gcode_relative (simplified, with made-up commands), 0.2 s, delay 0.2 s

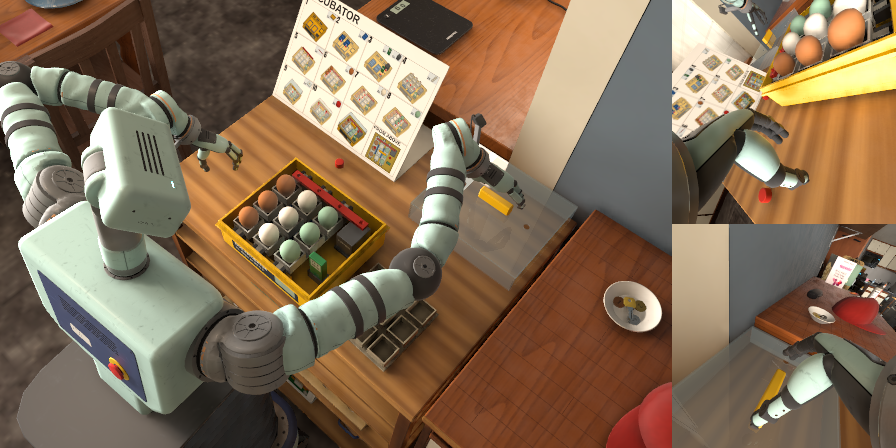R 720 -352 961, 43 -4 -90, -9 -100 0, 81, tips 12 -10 103, 17 86 105, 3 90 105. L 422 201 907, 0 0 -100, -71 70 0, 51, tips 13 -7 104, 18 -71 106, 3 -71 105. Base. Camera -104 -539 1999, 43 33 -84, 61 -79 0

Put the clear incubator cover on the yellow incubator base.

T1 G91 G1 X-1.2 Y1.4 Z-15.4
T2 G91 G1 X0.0 Y0.0 Z0.0 A0.0 B0.0 C0.0 S51.6
